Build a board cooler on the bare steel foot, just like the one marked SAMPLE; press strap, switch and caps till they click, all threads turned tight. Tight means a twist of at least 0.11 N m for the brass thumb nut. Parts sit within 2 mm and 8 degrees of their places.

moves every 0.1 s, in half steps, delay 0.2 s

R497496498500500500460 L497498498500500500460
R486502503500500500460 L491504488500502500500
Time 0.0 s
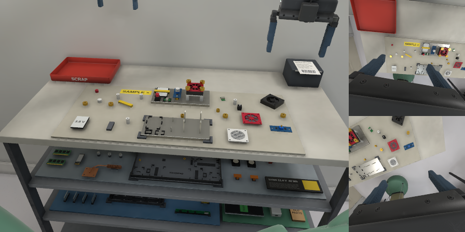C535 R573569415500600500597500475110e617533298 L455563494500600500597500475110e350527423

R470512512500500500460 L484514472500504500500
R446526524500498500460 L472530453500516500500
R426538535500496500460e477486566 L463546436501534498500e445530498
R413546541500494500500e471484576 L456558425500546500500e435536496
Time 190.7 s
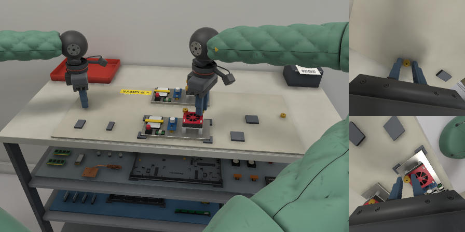C535 R522626436501600500459501409024e602541343 L422639467500600500526500403029e306571418

R501498498500386500500e503526511
R501498498500388500500
R498496499500386500500e500524512
R499498497500384500500
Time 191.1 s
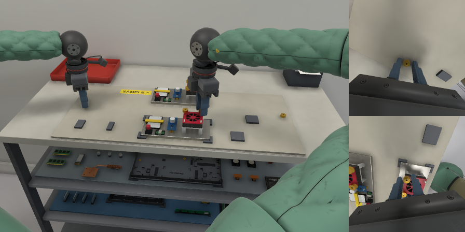C535 R522626436500600501540501408024e604546342 L422639467500600500526500403029e306571418

R499496497500388500500e501524510
R499498497500388500500
R500498500500396500500e496518514
R501498498500432500500
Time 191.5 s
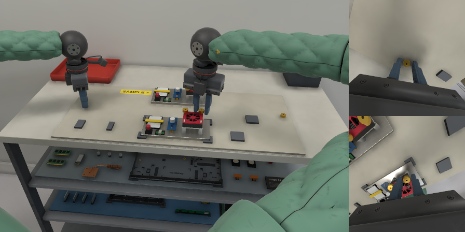C535 R521626436499600500595501469024e606550342 L422639467500600500526500403029e306571418

hold
hold
hold
R499498497500500500483
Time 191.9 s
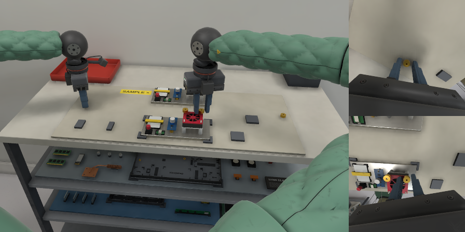C535 R522626436499600500598501519024e606552343 L422639467500600500526500403029e306571418

hold
hold
hold
R501496498500524500500
R501496498500570500500e491494511
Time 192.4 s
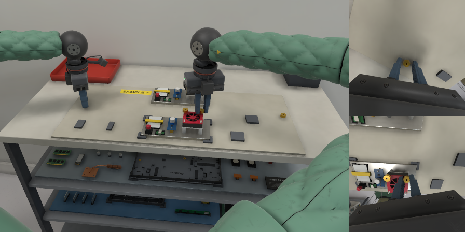C535 R521626436499600500598501519016e606552343 L422639467500600500526500403029e306571418

R501496498500602500500
R500496500500614500500e489486510
R501496498500612500500
R501496498500614500500e488488512
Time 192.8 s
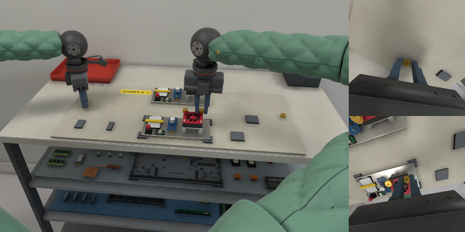C535 R521626436499600500597501475016e606550343 L422639467500600500526500403029e306571418

R501496498500614500500
R501496498500614500500e487482511
R501496498500612500500
R501496498500612500500e486482512
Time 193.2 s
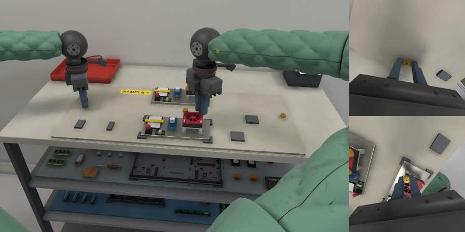C535 R521626436500600501547501412016e605547342 L422639467500600500526500403029e306571418

R501496498500614500500
R501496498500614500500e486482512
R502496497500612500500
R502496497500612500500e484480511
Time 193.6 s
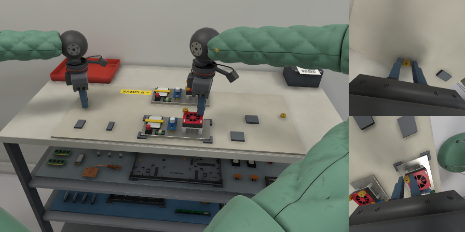C535 R521626436500600501466501406016e603542343 L422639467500600500526500403029e306571418

R502496497500614500500
R502496497500614500500e481478512
R502496497500614500500 L501496498
R500496496498614499500
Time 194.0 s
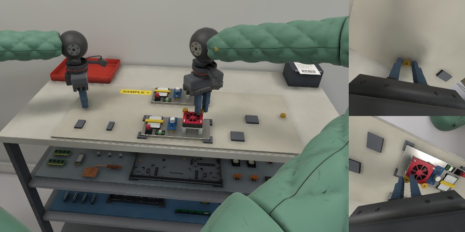C535 R521626436500600501408500461016e601537342 L422639467500600500526500403029e306571418

R500496496498612499500e480478514
R500496496500612500500
R500496496500612500500e476472513
R500496496500614500500
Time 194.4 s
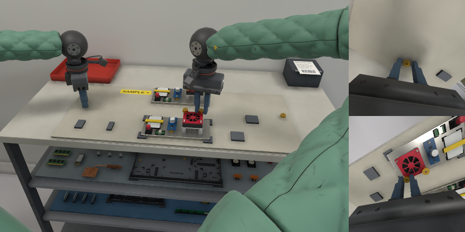C535 R522626436500600500410500543016e598531343 L422639467500600500526500403029e306571418

R499496497500612500500
R499496497498614499500e473472514
R499496497500612500500
R499496497500616500500e469466514
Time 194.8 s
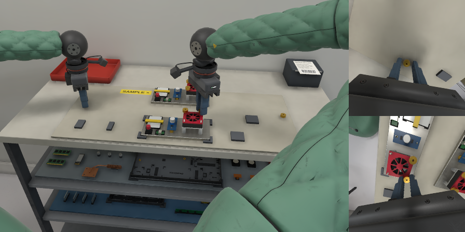C535 R522626436500600500471500596016e595525342 L422639467500600500526500403029e306571418

R499496497500588500500
R499496497500544500500
hold
hold
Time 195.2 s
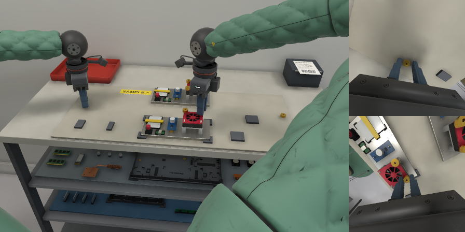C535 R522626436500600500545500589016e589517343 L422639467500600500526500403029e306571418

R499496497500500500510
R499496497500500500508
hold
hold
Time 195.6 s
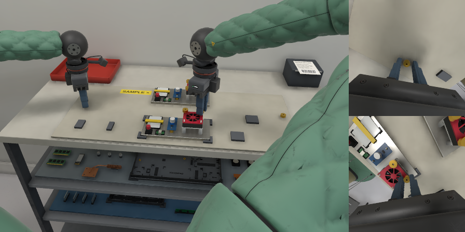C535 R522626436500600500550500586022e589516343 L422639467500600500526500403029e306571418

R501498498500492500500
R501498498500454500500
R501498498500412500500e515538514
R503498499500390500500
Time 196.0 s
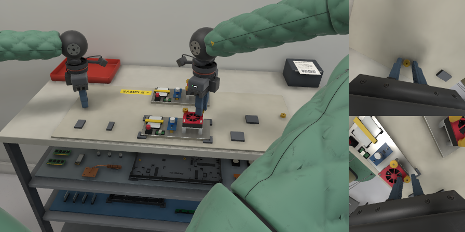C535 R521626436500600500549500587024e589516343 L422639467500600500526500403029e306571418

R501496498500386500500
R501498498500386500500e518544513
R500498496500386500500
R499496497500386500500e512538512
